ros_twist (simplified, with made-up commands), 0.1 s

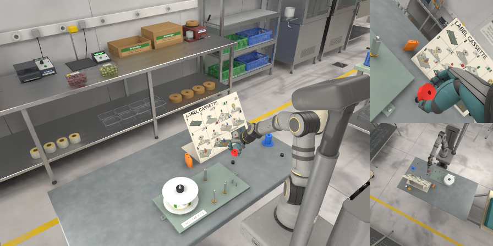R 489 -79 121, 0 1 -100, 100 6 0, 33, tips 13 15 104, 17 61 105, 3 61 105. Base. Camera -305 752 1062, 70 -46 -55, -57 -82 -4

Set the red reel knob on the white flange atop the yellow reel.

twist: {linear: {x: 0.003, y: 0.247, z: 0.038}, angular: {x: -0.06, y: -0.02, z: 0.48}}
gripper: {position: 0.018}
thumb: {thumb_x: 0.000, thumb_y: 0.000, thumb_z: 0.000}
index: {index_x: 0.000, index_y: 0.000, index_z: 0.000}
middle: {middle_x: 0.000, middle_y: 0.000, middle_z: 0.000}
cmd_vel: {linear: {x: 0.000, y: 0.000}, angular: {z: 0.00}}
